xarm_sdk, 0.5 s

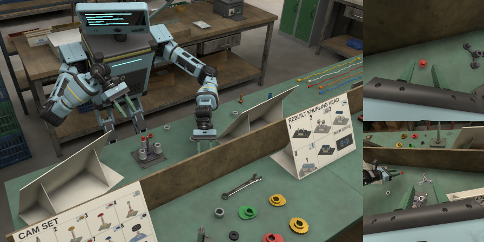R 561 -168 330, 66 25 -71, 37 -93 0, 46. L 709 135 60, 60 -34 -73, -50 -87 0, 42. Base. Camera 1640 -552 1130, -69 41 -60, 51 86 0
right.set_servo_cartesian([560.6, -167.7, 329.6, 179.6, -44.6, 21.7])
right.set_gripper_position(353)
left.set_servo_cartesian([708.6, 135.2, 60.3, 179.8, -43.4, -29.6])
left.set_gripper_position(328)
base.move(0.0, 0.0, 0.0)

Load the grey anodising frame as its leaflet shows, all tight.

right.set_servo_cartesian([560.8, -167.7, 329.3, 179.6, -44.6, 21.8])
left.set_servo_cartesian([719.1, 126.9, 44.7, 179.8, -43.4, -29.6])
base.move(-0.1, 0.0, 0.0)
